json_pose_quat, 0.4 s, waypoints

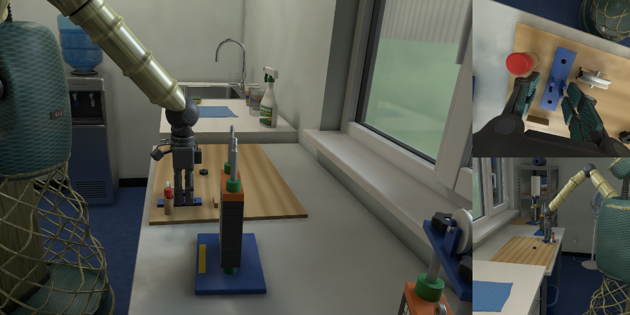R 710 -140 47, 1 0 -100, -41 91 0, 52. Base. Camera 1065 -972 494, -23 91 -35, 97 26 4
{"arm": {"position": [0.710, -0.140, 0.047], "rotation": [0.003, -0.211, 0.977, -0.002], "gripper": 0.052}, "base": [0.000, 0.000, 0.000]}

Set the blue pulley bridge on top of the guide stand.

{"arm": {"position": [0.711, -0.140, 0.029]}}
